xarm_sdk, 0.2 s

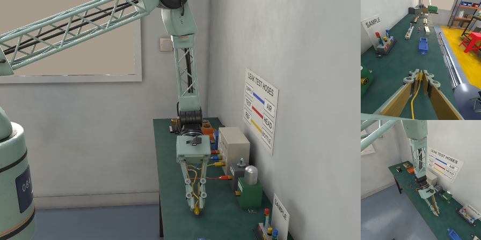R 672 34 36, -3 -75 -66, -100 4 0, 14. Base. Camera 504 -1046 708, 10 94 -32, 100 -10 1
arm.set_servo_cartesian([671.8, 33.7, 36.2, -179.9, -48.6, -92.3])
arm.set_gripper_position(68)
base.move(0.0, 0.0, 0.0)

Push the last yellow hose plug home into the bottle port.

arm.set_servo_cartesian([675.3, 35.8, 55.2, -179.9, -48.6, -87.8])
arm.set_gripper_position(1)
